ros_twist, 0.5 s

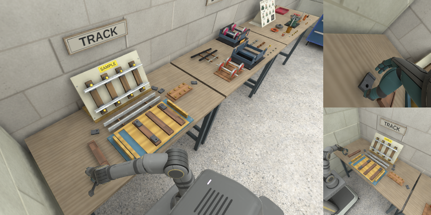R 454 265 39, 2 0 -100, 98 18 2, 58, tips 12 4 104, 18 75 106, 4 74 106. Base. Camera -5 290 969, 46 -49 -74, -69 -72 4

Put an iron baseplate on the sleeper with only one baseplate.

twist: {linear: {x: 0.001, y: -0.001, z: 0.000}, angular: {x: -0.01, y: 0.00, z: 0.01}}
gripper: {position: 0.058}
thumb: {thumb_x: 0.000, thumb_y: 0.000, thumb_z: 0.000}
index: {index_x: 0.000, index_y: 0.000, index_z: 0.000}
middle: {middle_x: 0.000, middle_y: 0.000, middle_z: 0.000}
cmd_vel: {linear: {x: 0.000, y: 0.000}, angular: {z: 0.000}}
